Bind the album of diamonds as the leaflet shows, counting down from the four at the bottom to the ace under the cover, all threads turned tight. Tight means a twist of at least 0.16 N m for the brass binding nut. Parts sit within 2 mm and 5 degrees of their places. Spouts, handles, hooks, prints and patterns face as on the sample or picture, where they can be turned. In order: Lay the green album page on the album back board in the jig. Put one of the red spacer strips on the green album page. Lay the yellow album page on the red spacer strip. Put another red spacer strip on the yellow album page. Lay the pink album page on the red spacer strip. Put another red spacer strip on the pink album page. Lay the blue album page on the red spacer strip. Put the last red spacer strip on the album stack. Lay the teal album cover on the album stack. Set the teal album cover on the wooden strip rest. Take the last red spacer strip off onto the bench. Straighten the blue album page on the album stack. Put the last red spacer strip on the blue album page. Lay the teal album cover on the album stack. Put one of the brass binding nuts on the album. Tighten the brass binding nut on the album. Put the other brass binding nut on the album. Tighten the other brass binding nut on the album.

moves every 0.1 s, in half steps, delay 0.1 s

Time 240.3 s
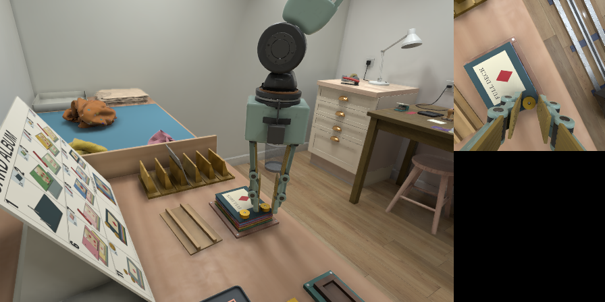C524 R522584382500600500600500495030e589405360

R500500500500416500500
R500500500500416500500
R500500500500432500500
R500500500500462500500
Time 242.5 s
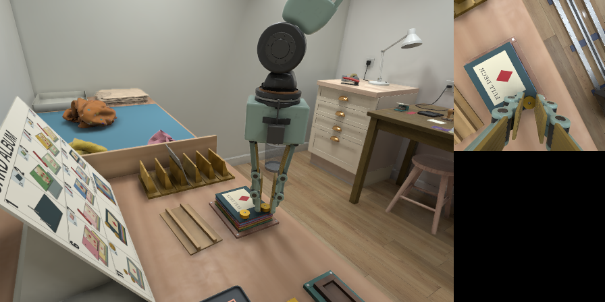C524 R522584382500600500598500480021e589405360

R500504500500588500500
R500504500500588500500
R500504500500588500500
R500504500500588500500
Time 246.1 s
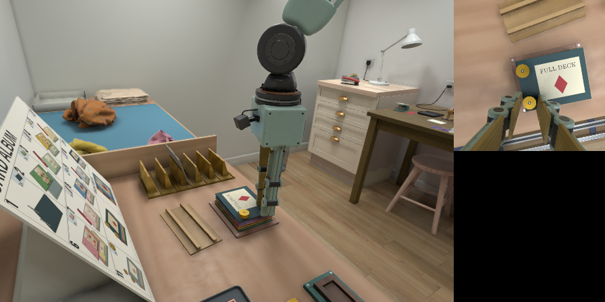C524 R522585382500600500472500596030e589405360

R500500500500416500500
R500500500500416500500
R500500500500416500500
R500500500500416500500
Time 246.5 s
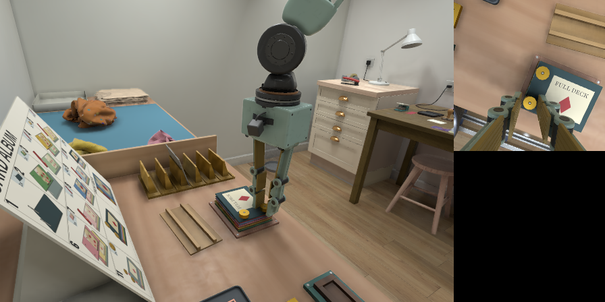C524 R522585382500600500422500563030e589405360

R500500500501416498500
R500500500501416498500
R500500500500416500500
R500500500500416500500
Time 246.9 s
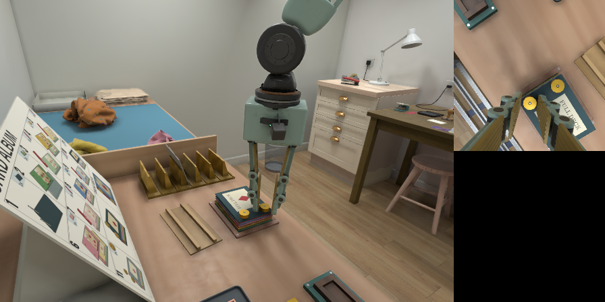C524 R522585382500600500401500515030e589405360

R500500500500416500500
R500500500500416500500
R502498501500416500500
R500498500500416500500
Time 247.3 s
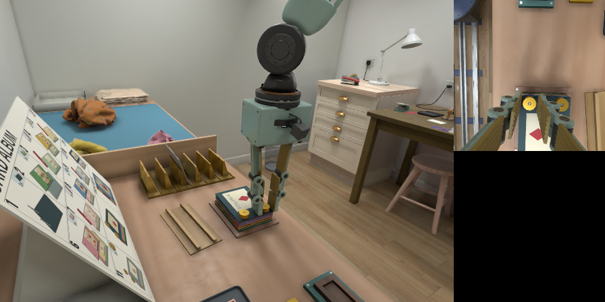C524 R522585382500600500410500456030e589405360

R500500500500416500500
R499500502500416500500
R500500500500416500500
R500500500501422498500
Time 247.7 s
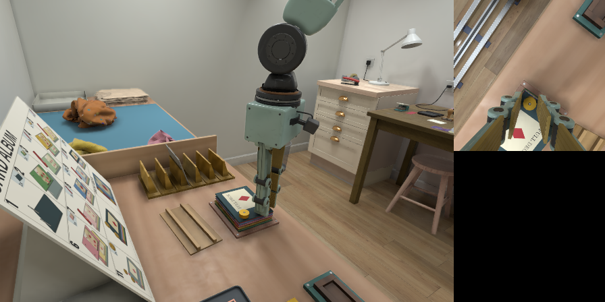C524 R522584382500600500451500413030e589405360

R500500500501450498500
hold
hold
R500500500500500500487
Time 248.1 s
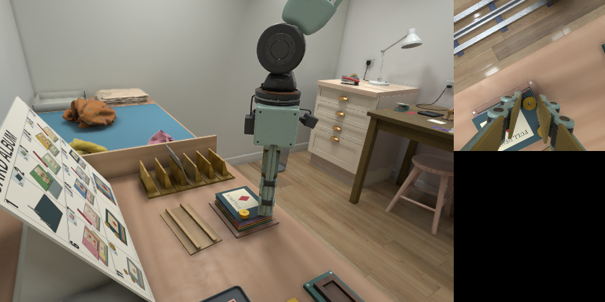C524 R522584382500600501487501401030e589405360

hold
hold
hold
hold
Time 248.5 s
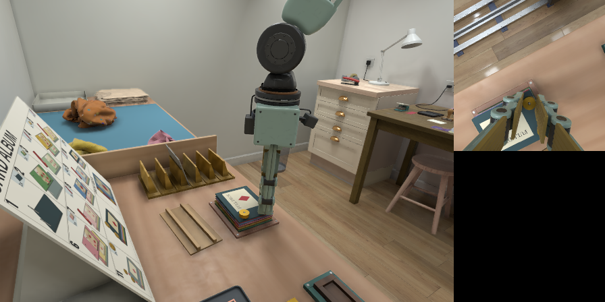C524 R522584382500600500487500401023e589405360

hold
hold
hold
R500502500500536500500
R500502500500570500500
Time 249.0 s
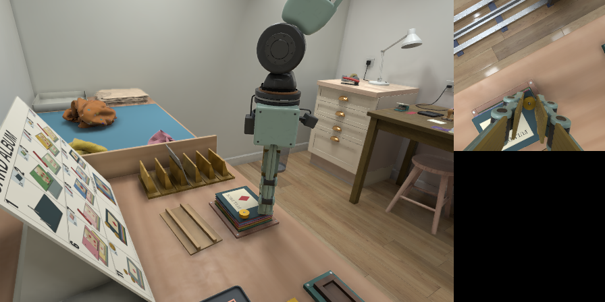C524 R522584382500600500486500401022e589405360

R500502500500582500500
R500502500500570500500
R500502500500552500500
R500502500500528500500
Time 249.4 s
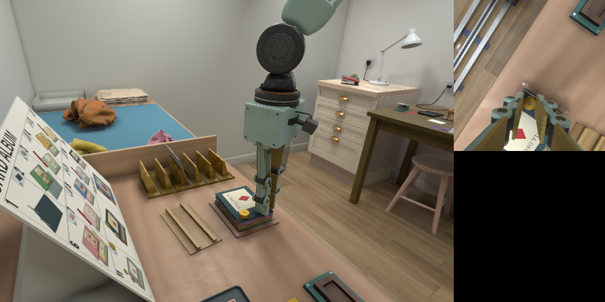C524 R522584382500600500438500421022e589405360

hold
hold
R502502501500504500514
hold
hold
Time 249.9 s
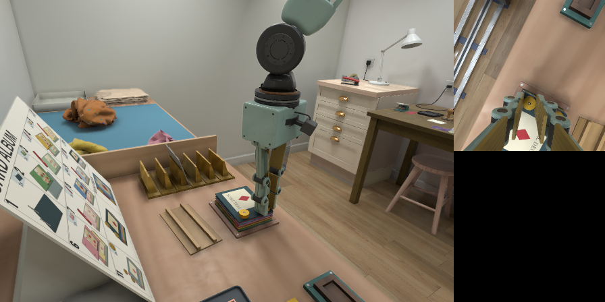C524 R522584382500600500433500426022e589406360

hold
hold
hold
hold
hold
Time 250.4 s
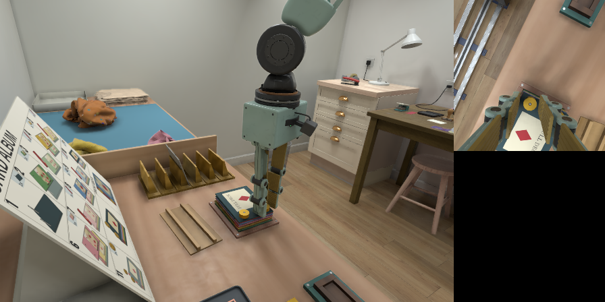C524 R522585382500600500432500427036e589406360

R500484500
R500468500500500500540
R500446500500500500540
R500434500500500500540
R500424500500500500536
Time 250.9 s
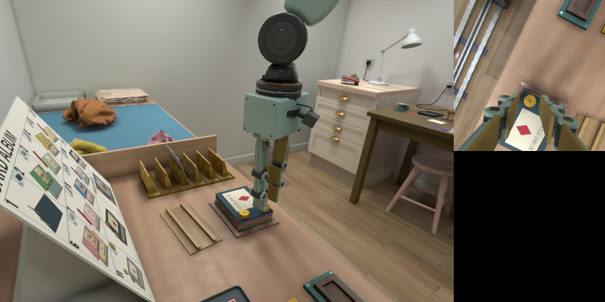C524 R522579382500600500432500427044e592402359

R500420500
R498430499
R500442500
R500460500
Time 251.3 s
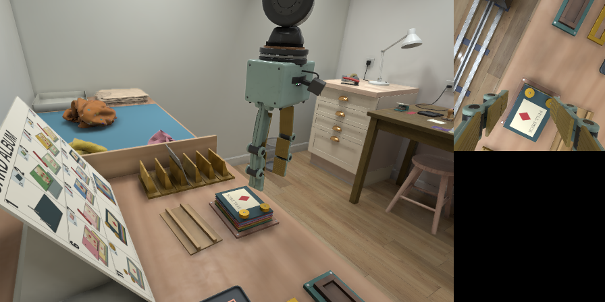C524 R522563382499600501432500427079e599393357

R500476500
R500490500
hold
hold
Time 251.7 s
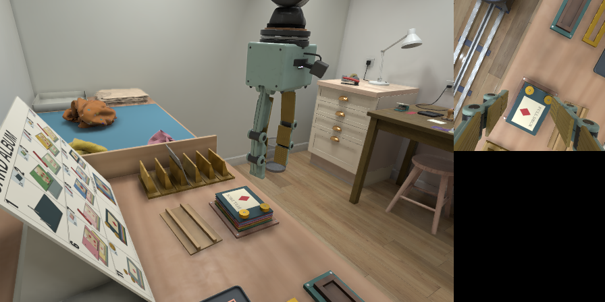C524 R522557382500600500432500427080e602390356

hold
hold
hold
hold
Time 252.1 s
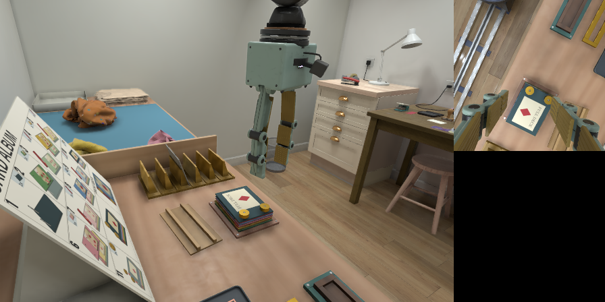C524 R522557382500600500432500427080e602390356

hold
hold
hold
hold
